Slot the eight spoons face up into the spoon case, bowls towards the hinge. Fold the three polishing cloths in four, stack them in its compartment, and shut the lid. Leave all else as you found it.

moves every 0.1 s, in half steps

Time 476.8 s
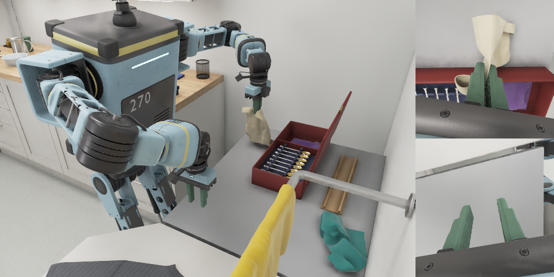C531 R488668434500600500414500551034e452578376 L548646544504600505568494573004e523580613

L481526471507492496500
L481526471507490496500
L481524471506490495500
L481524471504492496500
L481524471504492496500
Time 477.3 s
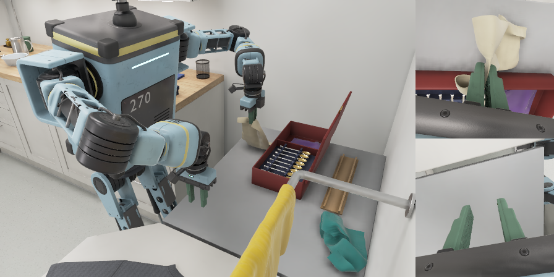C531 R488668434500600500414500551034e452578376 L543653535507599511561487578004e531585605

L482526473506492495500
L484526472506494495500
L485524474507494496500
L483524475507494496500
L485524474504496496500
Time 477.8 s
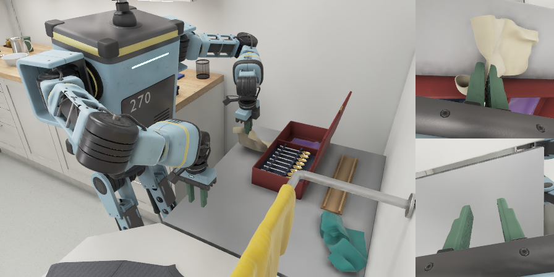C531 R488668434500600500414500551034e452578376 L538660528510598518555480581004e538591593

L486524476506498495500
L486524476506498495500
L484524477506496495500
L484524477506496495500
L485524474506498495500
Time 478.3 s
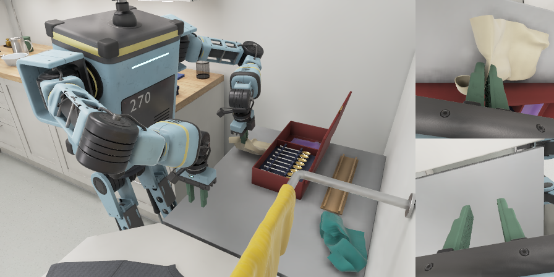C531 R488668434500600500414500551034e452578376 L534667521514596524552472581004e542598581

L486524476504498496500
L487522478504498496500e508516458
L488518481505498497500
L492514484504498498500
L493510490504498498500
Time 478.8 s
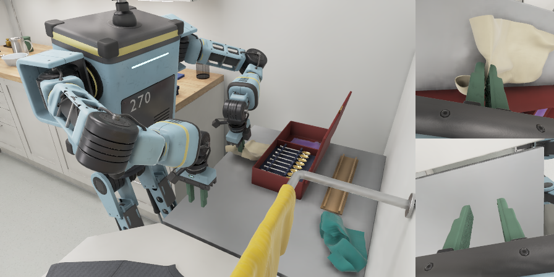C531 R488668434500600500414500551034e452578376 L531672516517594528549467581004e544602571

L495506494
L498504496
hold
hold
L501498502
L502494504498500501500
